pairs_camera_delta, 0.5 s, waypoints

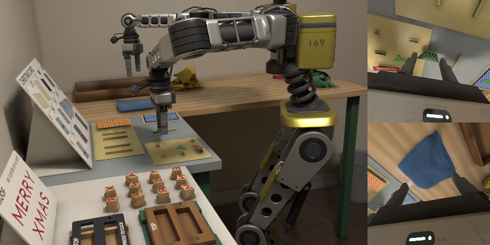R -213 -219 1647, 5 95 30, 19 -30 94, 110. L -67 16 1222, 5 95 30, -24 -28 93, 57. Base. Camera 419, -5 -95 -30

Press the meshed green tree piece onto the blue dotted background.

R: position x=+0 y=+0 z=+0 | L: position x=-15 y=-66 z=+177 rotation rx=+0.0 ry=+2.3 rz=+0.8 grip=-5 | base forward=+0 left=+0 turn_left=+0.0
